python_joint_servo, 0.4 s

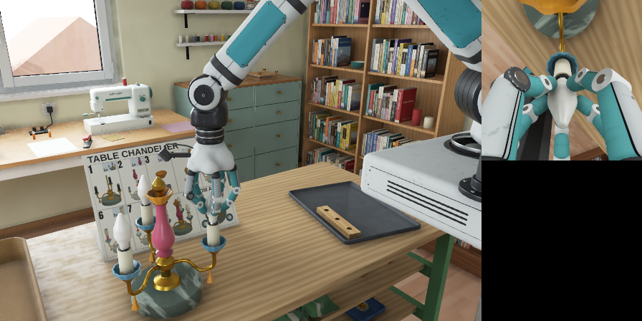R joints -52 35 103 0 42 137, 389 421 237, 0 0 -100, 9 -100 0, 29, tips 0 -22 145, 22 -7 145, 13 19 146, -13 18 145, -20 -7 146. Torso joints 850. Base. Camera -332 748 628, 82 -46 -34, -49 -87 -1
arm.servo_j([-0.906, 0.607, 1.804, 0.004, 0.730, 2.383])
arm.gripper.move(0.029)
arm.move_thumb(0.000, -0.022, 0.145)
arm.move_index(0.022, -0.007, 0.145)
arm.move_middle(0.013, 0.019, 0.146)
arm.move_ring(-0.013, 0.018, 0.145)
arm.move_little(-0.020, -0.007, 0.146)
torso.move(0.850)
base.move(0.000, 0.000, 0.000)

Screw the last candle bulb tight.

arm.servo_j([-0.906, 0.606, 1.805, 0.001, 0.726, 2.903])
arm.gripper.move(0.031)
arm.move_thumb(0.000, -0.023, 0.145)
arm.move_index(0.023, -0.007, 0.145)
arm.move_middle(0.014, 0.020, 0.145)
arm.move_ring(-0.013, 0.019, 0.145)
arm.move_little(-0.022, -0.007, 0.146)
